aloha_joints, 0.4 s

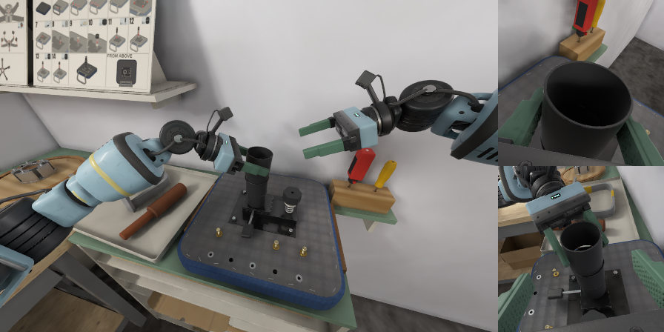R joints 138 54 -107 97 -22 46 -61, 537 -135 310, 15 90 -41, 99 -16 0, 100. L joints 98 29 -62 96 -83 51 -20, 555 -28 235, 19 -86 -47, -98 -21 0, 66. Torso joints 437. Base. Head 0 35. Camera 185 0 485, 82 0 -57, 0 -100 0
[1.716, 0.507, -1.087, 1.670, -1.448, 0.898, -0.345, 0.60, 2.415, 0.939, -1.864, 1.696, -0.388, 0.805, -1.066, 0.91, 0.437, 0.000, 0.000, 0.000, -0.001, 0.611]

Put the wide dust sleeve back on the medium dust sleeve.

[1.693, 0.515, -1.077, 1.679, -1.446, 0.873, -0.365, 0.51, 2.415, 0.938, -1.864, 1.696, -0.388, 0.805, -1.066, 0.91, 0.437, 0.000, 0.000, 0.000, -0.001, 0.611]
